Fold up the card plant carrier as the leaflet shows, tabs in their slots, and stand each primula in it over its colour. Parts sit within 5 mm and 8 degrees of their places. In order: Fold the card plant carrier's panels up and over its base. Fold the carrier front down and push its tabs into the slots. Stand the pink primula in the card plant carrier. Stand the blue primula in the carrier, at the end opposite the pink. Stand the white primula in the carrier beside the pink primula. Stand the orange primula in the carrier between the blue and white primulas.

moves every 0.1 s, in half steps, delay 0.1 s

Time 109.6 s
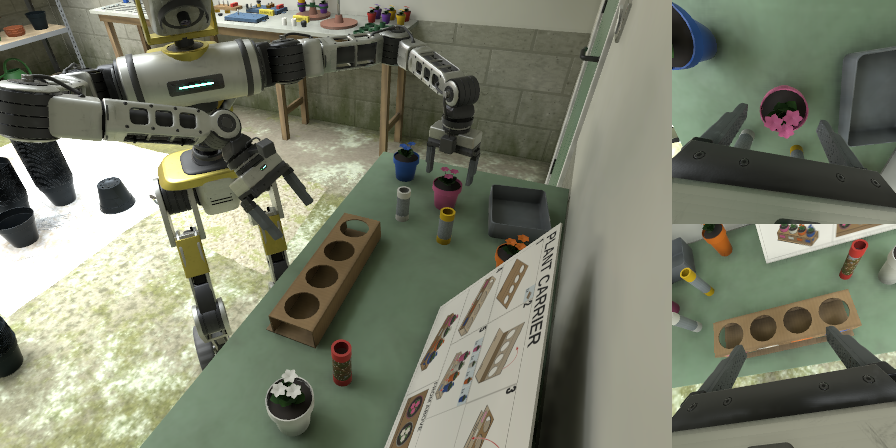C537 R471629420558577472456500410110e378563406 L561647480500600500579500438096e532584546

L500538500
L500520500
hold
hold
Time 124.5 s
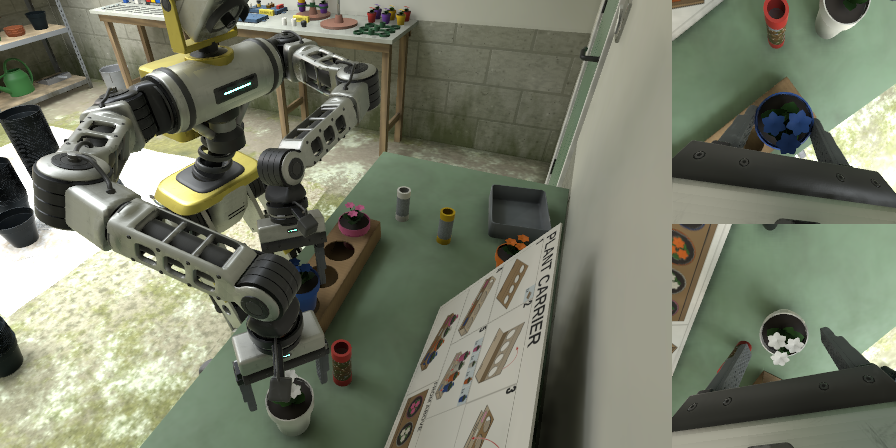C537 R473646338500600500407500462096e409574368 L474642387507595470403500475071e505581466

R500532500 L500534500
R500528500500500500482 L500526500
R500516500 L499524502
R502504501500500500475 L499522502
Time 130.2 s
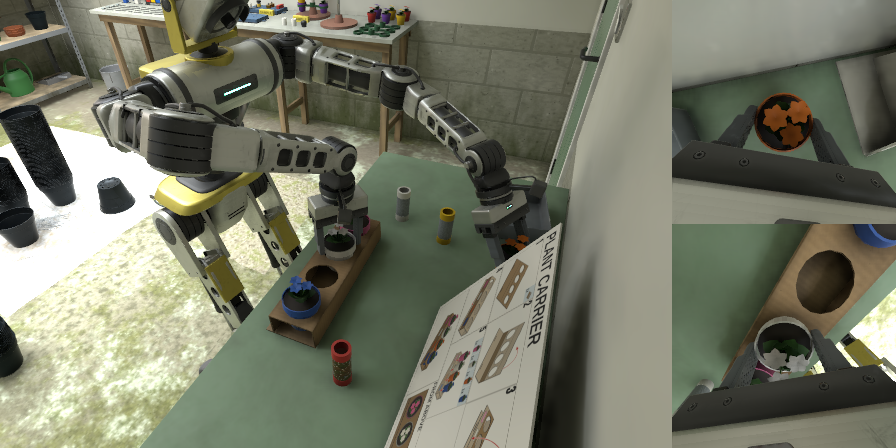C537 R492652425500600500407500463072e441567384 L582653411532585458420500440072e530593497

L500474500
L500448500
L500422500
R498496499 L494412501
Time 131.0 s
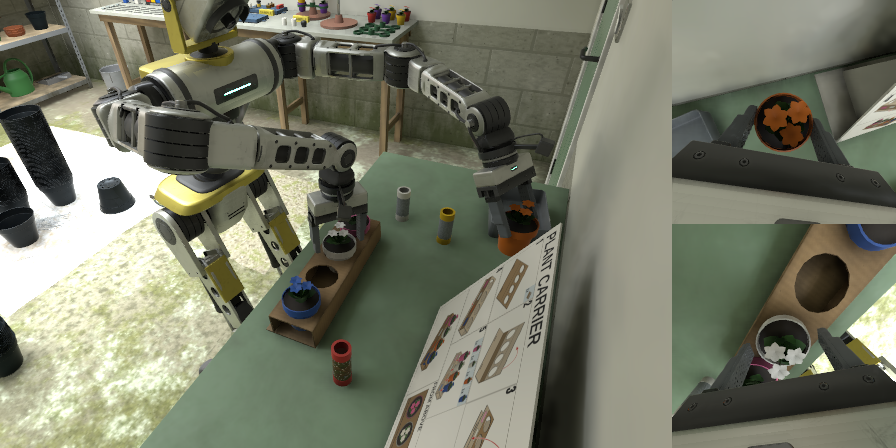C537 R492648425500600500407500463089e440565384 L578629411530585457418500442072e532581501

R487416471 L393472492500526500500
R479420457e450460482 L381488490500528500500
R471428435 L375498491499528502500
R465436420 L375500491499528502500
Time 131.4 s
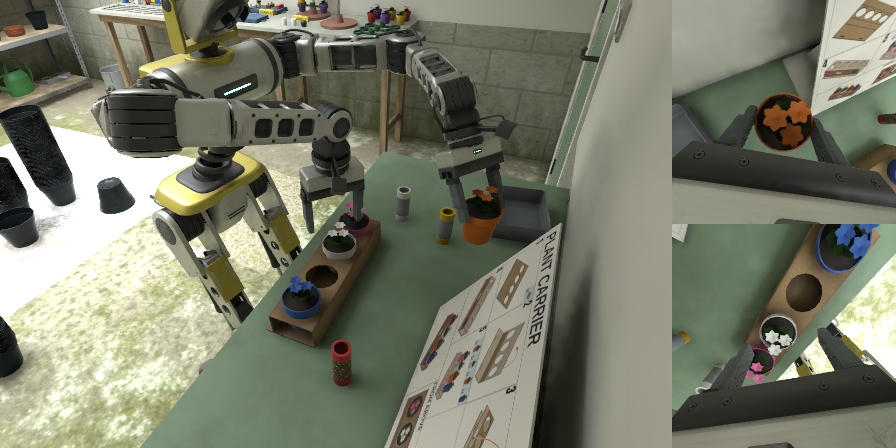C537 R490630419500600500407500463089e431557381 L556621410523585452409500458072e534576508

R461446409 L377502492500528500500
R458450406 L375502491500530500500
R460456410e430494481 L375502491502530501500
R464460418 L377502492502528501500
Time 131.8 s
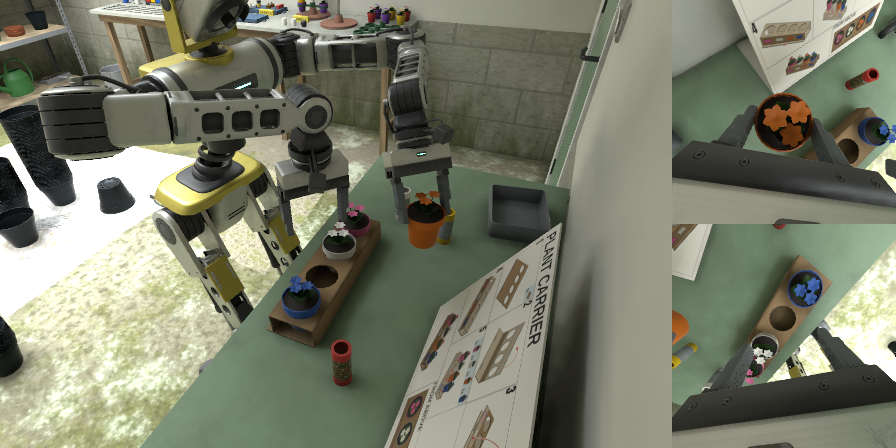C537 R482618400500600501407500463089e415554374 L529621408512585448403501477072e534576508

R472468433 L377500492500528500500
R480476452 L379500493499528502500
R489488475 L384500493499528502500
L394500493500524500500
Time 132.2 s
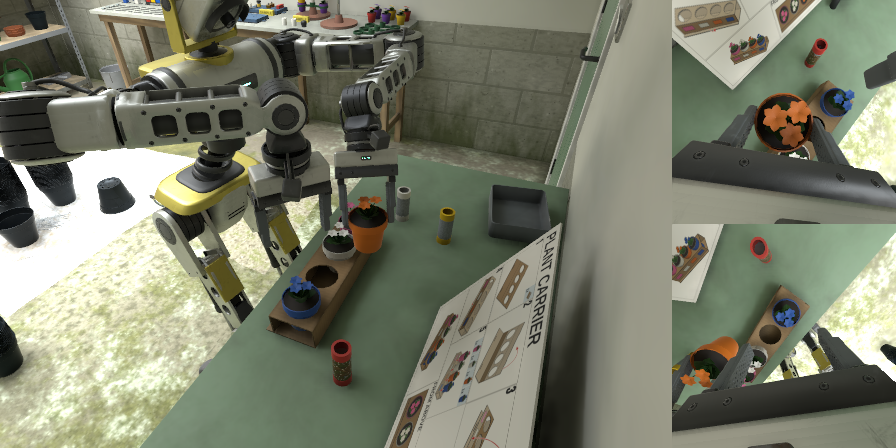C537 R475611386500600501407500463089e404554372 L503622406501585447400500498072e532575501

L416500495500520500500
L440500497500514500500
L469500500500508503500
hold
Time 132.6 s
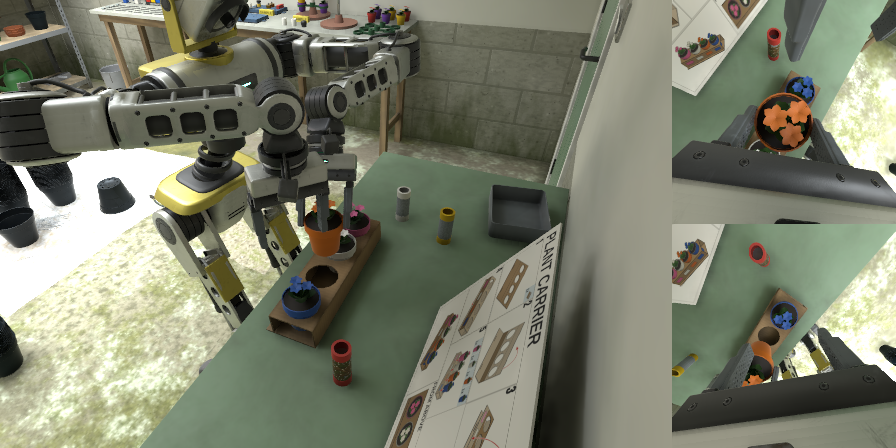C537 R475610385500600500407500463089e404554372 L486622405494585447401501512072e529575494

L500500500500500500500
hold
hold
hold
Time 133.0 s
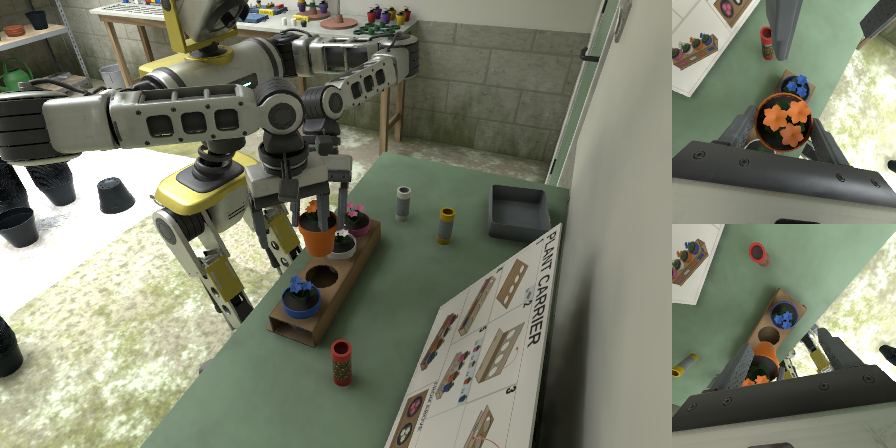C537 R475610385500600500407500463089e404554372 L483622405493585448401500514072e528575493

hold
hold
L502498501
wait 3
L500524500e502508501
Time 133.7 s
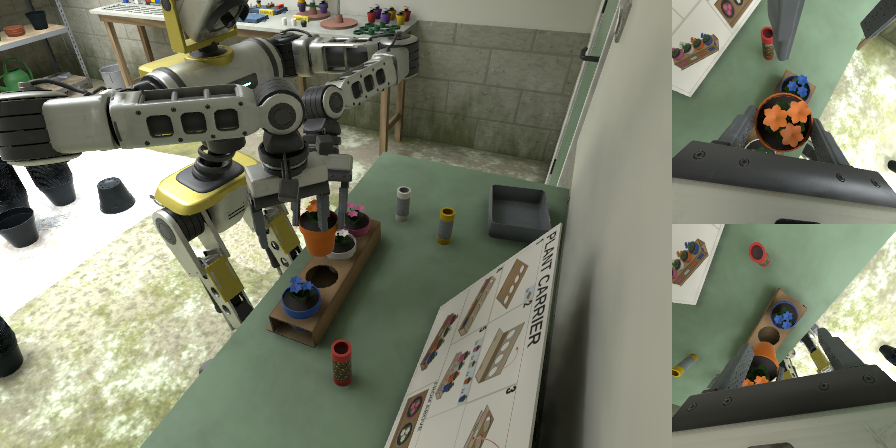C537 R475610385500600500407500463089e404554372 L483622405493585448401500514072e529575494

L500548500e500516497
L500564500
L500564500
L500564500
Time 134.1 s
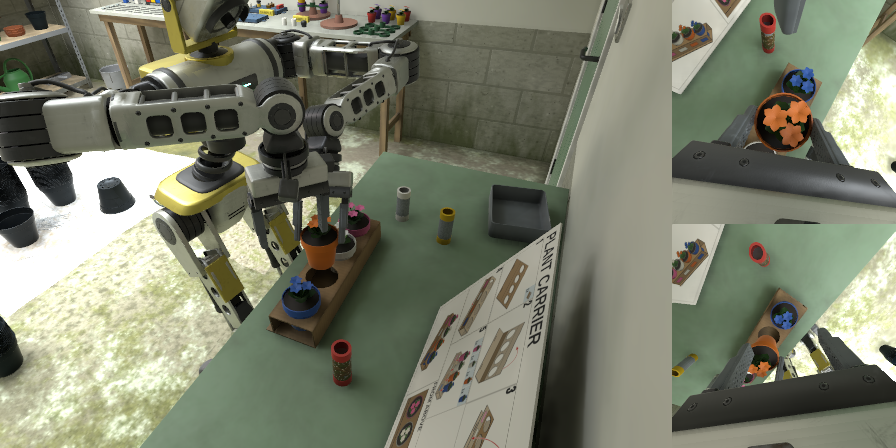C537 R475610385500600500407500463089e404554372 L483630405493585448401500514072e529578493

L500558500
L500550500
L500544500
L499536502
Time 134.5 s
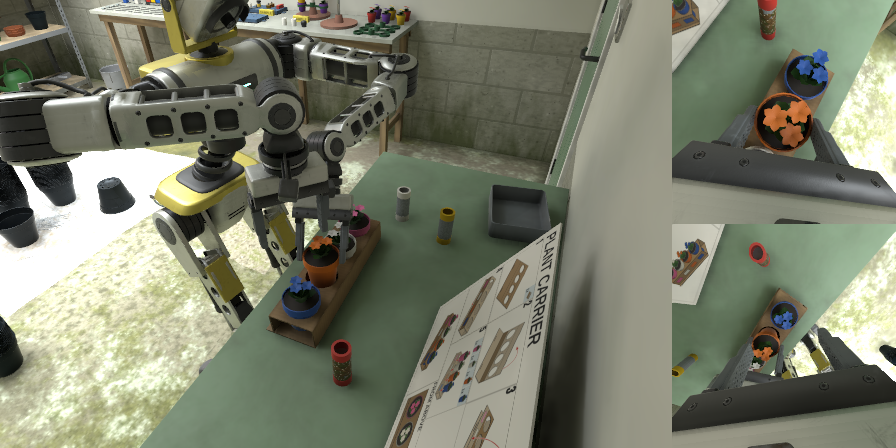C537 R475610385500600500407500463089e404554372 L483644405493585447401500514072e528585492

L499528502
L500524500
L500522500
L500514500
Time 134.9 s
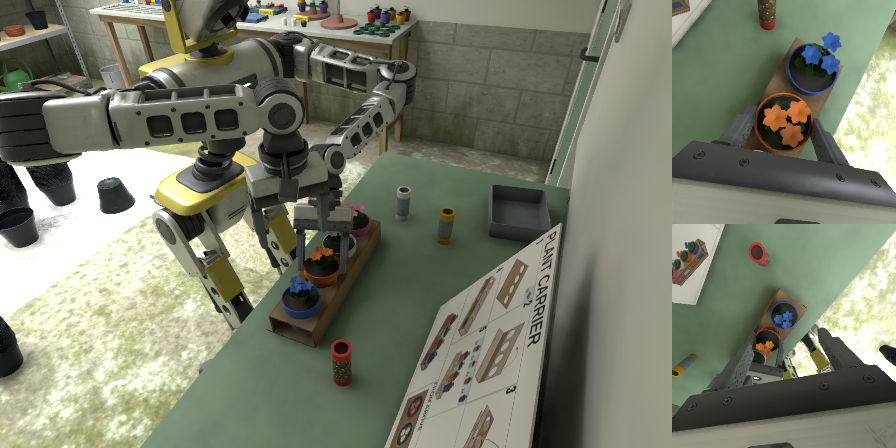C537 R475610385500600500407500463089e404554372 L483651405493585447401500514072e528589492

L500504500500500500517
hold
hold
hold
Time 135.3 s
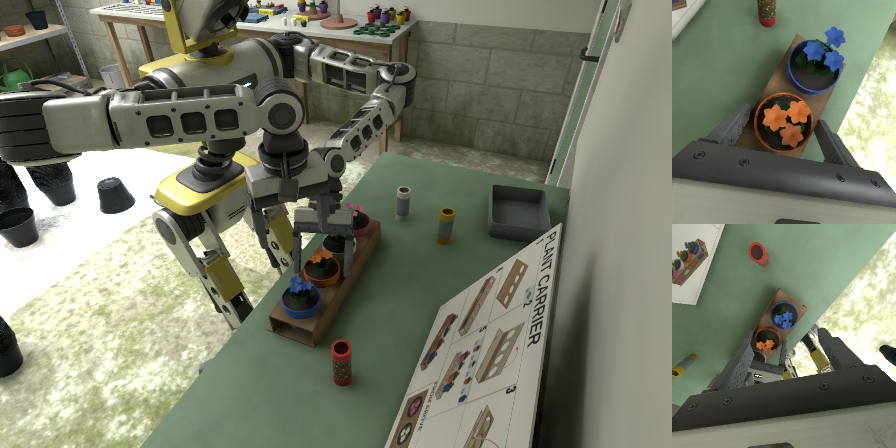C537 R475610385500600500407500463089e404554372 L483652405492585448401500514089e528590492

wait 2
L500496500
L500478500
L500454500
L500434500
L500420500
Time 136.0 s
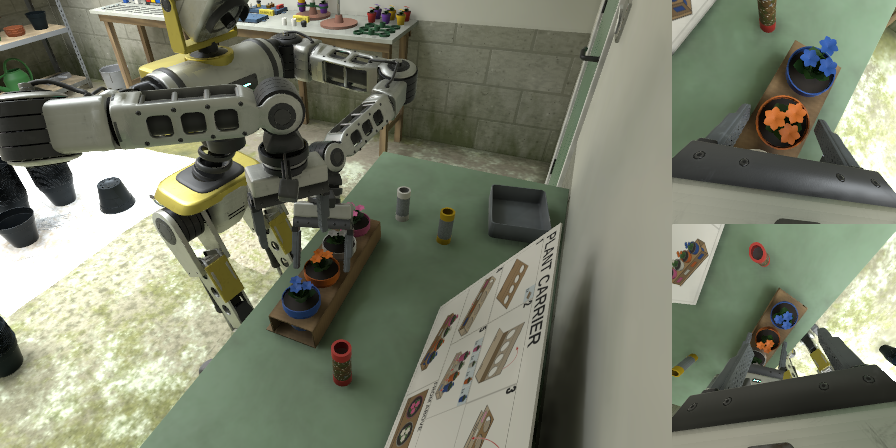C537 R475610385500600500407500463089e404554372 L483647405493585447401500514089e528587492

L500414500
L500412500
L500412500
L500414500
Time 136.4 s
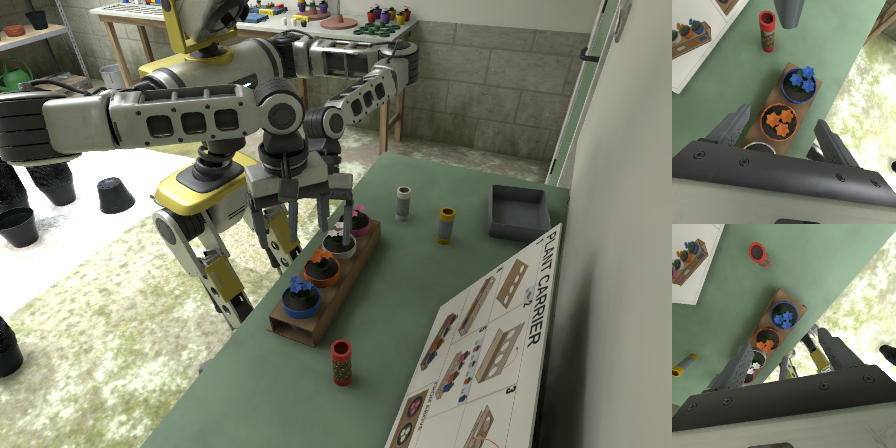C537 R475610385500600500407500463089e404554372 L483629405493585447401500514089e529577493

L501428498
L501448498
L500472500
hold
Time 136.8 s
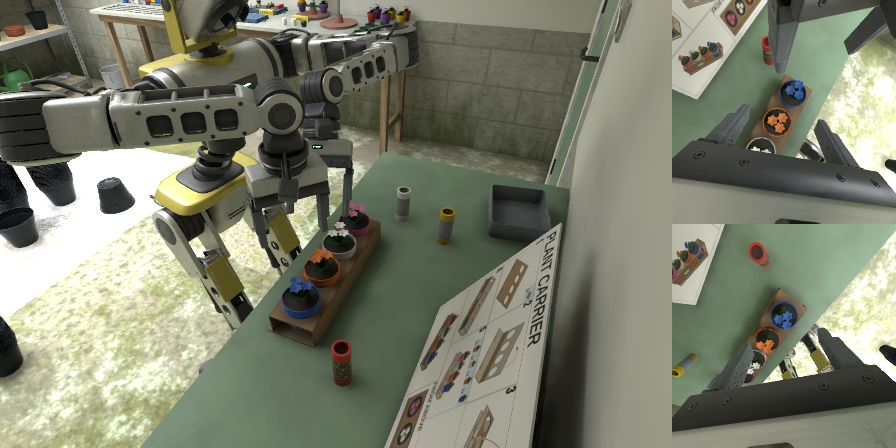C537 R475610385500600500407500463089e404554372 L483614405493585448401500514089e528570494

hold
hold
hold
hold
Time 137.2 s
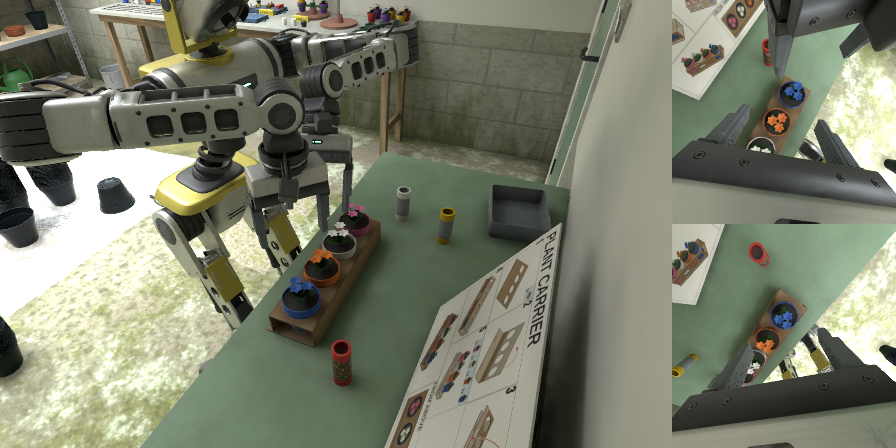C537 R475610385500600500407500463089e404554372 L483612405492585448401500514089e528569494

hold
hold
hold
hold
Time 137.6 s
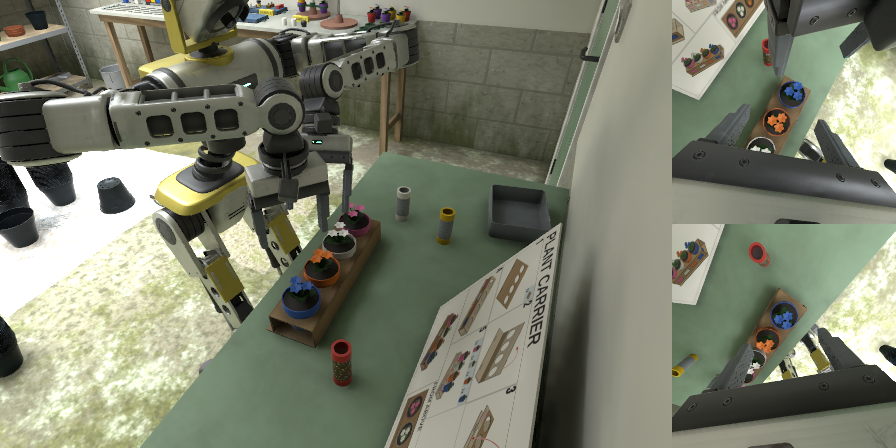C537 R475610385500600500407500463089e404554372 L483613405492585448401500514089e528569494

done
